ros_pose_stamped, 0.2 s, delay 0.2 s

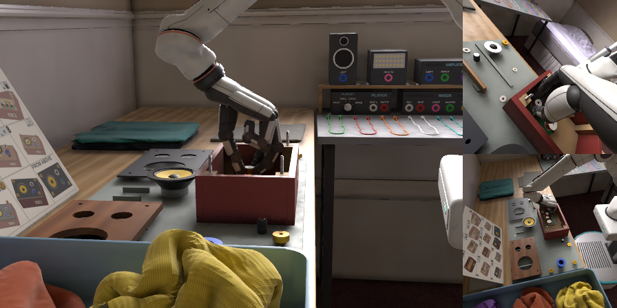R 558 -82 59, 0 0 -100, -87 -49 0, 12, tips 21 49 176, 34 82 178, 8 83 178, -14 61 79, -31 59 72. Base. Camera 257 999 347, 29 -93 -23, -96 -29 -2
pose: {position: {x: 0.5576, y: -0.0823, z: 0.0591}, orientation: {x: -0.862, y: 0.507, z: 0.000, w: 0.000}}
gripper: {position: 0.0115}
thumb: {thumb_x: 0.0209, thumb_y: 0.0494, thumb_z: 0.1764}
index: {index_x: 0.0337, index_y: 0.0818, index_z: 0.1781}
middle: {middle_x: 0.0084, middle_y: 0.0828, middle_z: 0.1775}
ring: {ring_x: -0.0143, ring_y: 0.0606, ring_z: 0.0792}
little: {little_x: -0.0313, little_y: 0.0595, little_z: 0.0720}
base: {forward: 0.0000, left: 0.0000, turn_left: 0.000}

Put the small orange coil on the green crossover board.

pose: {position: {x: 0.5578, y: -0.0822, z: 0.0499}, orientation: {x: -0.862, y: 0.507, z: 0.000, w: 0.000}}
gripper: {position: 0.0000}
thumb: {thumb_x: 0.0237, thumb_y: 0.0624, thumb_z: 0.1725}
index: {index_x: 0.0317, index_y: 0.0723, index_z: 0.1750}
middle: {middle_x: 0.0083, middle_y: 0.0784, middle_z: 0.1755}
ring: {ring_x: -0.0145, ring_y: 0.0610, ring_z: 0.0787}
little: {little_x: -0.0304, little_y: 0.0588, little_z: 0.0729}
base: {forward: -0.0001, left: -0.0003, turn_left: 0.000}
